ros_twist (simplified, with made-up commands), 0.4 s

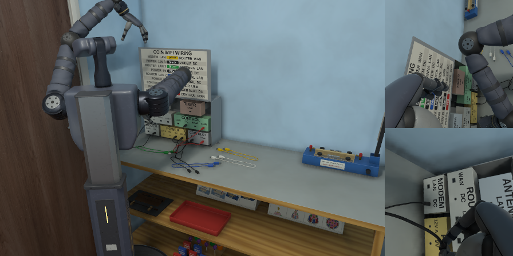R 570 -134 932, 20 -48 -85, 95 29 6, 0, tips 13 37 124, 16 57 126, 7 45 63, -10 43 56, -22 42 51. L 423 -94 1450, 15 16 -97, -13 98 15, 96, tips 15 12 123, 21 -106 124, 4 -106 125, -13 -107 122, -28 -104 102. Base. Camera -1350 -373 1599, 94 -1 -35, -2 -100 -3

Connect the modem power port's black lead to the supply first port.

right_twist: {linear: {x: 0.094, y: -0.017, z: -0.110}, angular: {x: -0.18, y: -0.09, z: 0.71}}
right_gripper: {position: 0.000}
right_thumb: {thumb_x: 0.000, thumb_y: 0.000, thumb_z: 0.000}
right_index: {index_x: 0.000, index_y: 0.000, index_z: 0.000}
right_middle: {middle_x: 0.000, middle_y: 0.000, middle_z: 0.000}
right_ring: {ring_x: 0.000, ring_y: 0.000, ring_z: 0.000}
right_little: {little_x: 0.000, little_y: 0.000, little_z: 0.000}
left_twist: {linear: {x: 0.000, y: 0.000, z: 0.000}, angular: {x: 0.00, y: 0.00, z: 0.00}}
left_gripper: {position: 0.096}
left_thumb: {thumb_x: 0.000, thumb_y: 0.000, thumb_z: 0.000}
left_index: {index_x: 0.000, index_y: 0.000, index_z: 0.000}
left_middle: {middle_x: 0.000, middle_y: 0.000, middle_z: 0.000}
left_ring: {ring_x: 0.000, ring_y: 0.000, ring_z: 0.000}
left_little: {little_x: 0.000, little_y: 0.000, little_z: 0.000}
cmd_vel: {linear: {x: 0.000, y: 0.000}, angular: {z: 0.000}}
